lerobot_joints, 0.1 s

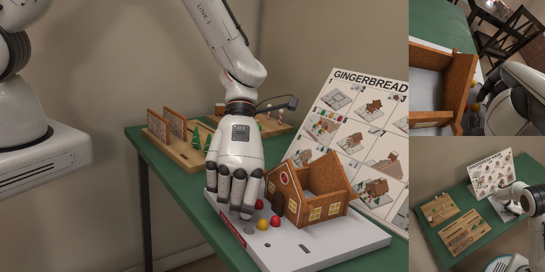R joints 42 35 112 -63 66 123, 314 -418 800, -2 -1 -100, -86 -51 2, 15, tips 24 40 155, 25 90 157, 9 62 100, -14 58 89, -31 56 80. Torso joints 523. Base. Camera -172 -673 1181, 74 55 -37, 61 -80 3
{"j1.pos": 42.3, "j2.pos": 34.7, "j3.pos": 112.3, "j4.pos": -63.2, "j5.pos": 65.6, "j6.pos": 123.2, "grip.pos": 11, "thumb_x.pos": 24.1, "thumb_y.pos": 40.1, "thumb_z.pos": 154.6, "index_x.pos": 24.7, "index_y.pos": 90.3, "index_z.pos": 156.5, "middle_x.pos": 9.3, "middle_y.pos": 62.3, "middle_z.pos": 100.2, "ring_x.pos": -14.0, "ring_y.pos": 57.7, "ring_z.pos": 89.1, "little_x.pos": -30.7, "little_y.pos": 56.1, "little_z.pos": 80.4, "t1.pos": 523.4, "forward.pos": 0.0, "left.pos": 0.0, "turn_left.pos": 0.0}

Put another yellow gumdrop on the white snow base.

{"j1.pos": 42.3, "j2.pos": 34.8, "j3.pos": 112.3, "j4.pos": -63.2, "j5.pos": 65.6, "j6.pos": 123.2, "grip.pos": 14, "thumb_x.pos": 24.1, "thumb_y.pos": 39.6, "thumb_z.pos": 154.6, "index_x.pos": 23.7, "index_y.pos": 98.1, "index_z.pos": 156.5, "middle_x.pos": 8.8, "middle_y.pos": 62.4, "middle_z.pos": 103.5, "ring_x.pos": -14.0, "ring_y.pos": 57.8, "ring_z.pos": 91.9, "little_x.pos": -30.2, "little_y.pos": 56.3, "little_z.pos": 82.4, "t1.pos": 523.5, "forward.pos": -0.3, "left.pos": 0.0, "turn_left.pos": 0.0}
